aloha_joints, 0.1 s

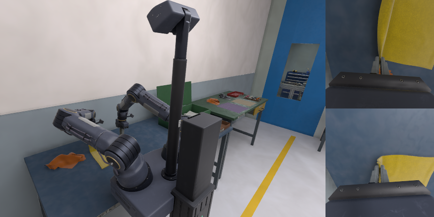R joints -31 75 -51 69 39 54 73, 600 -126 862, 3 3 -100, -100 -3 -3, 5. L joints 14 74 44 64 -69 70 -48, 612 107 862, 3 -3 -100, -100 -4 -3, 4. Torso joints 570. Base. Camera -453 524 1523, 65 -68 -33, -71 -71 6
[0.236, 1.294, 0.776, 1.121, -1.198, 1.220, -0.830, 0.03, -0.538, 1.303, -0.897, 1.202, 0.679, 0.951, 1.280, 0.05, 0.570, 0.000, 0.000, 0.000]

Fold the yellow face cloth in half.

[0.278, 1.188, 0.780, 1.316, -1.224, 1.141, -0.723, 0.01, -0.613, 1.199, -0.889, 1.388, 0.700, 0.831, 1.218, 0.06, 0.570, 0.000, 0.000, 0.000]
